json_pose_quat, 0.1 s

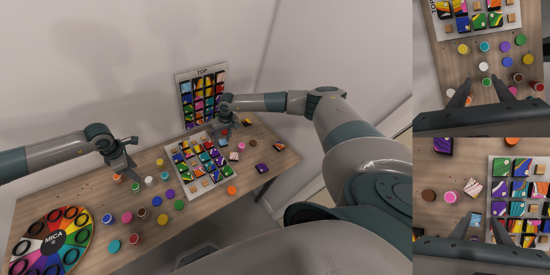R 601 -326 895, -1 0 -100, 3 100 0, 57. L 558 128 944, 1 -10 -99, -100 -10 0, 62. Base. Camera 128 -31 1585, 59 -25 -77, -39 -92 0
{"right": {"position": [0.601, -0.326, 0.895], "rotation": [0.005, -0.014, -1.000, -0.001], "gripper": 0.057}, "left": {"position": [0.558, 0.128, 0.944], "rotation": [0.033, 0.739, -0.671, 0.039], "gripper": 0.062}, "base": [0.000, 0.000, 0.000]}

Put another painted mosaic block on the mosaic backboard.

{"right": {"position": [0.632, -0.346, 0.874], "rotation": [0.002, -0.028, -1.000, 0.000]}}
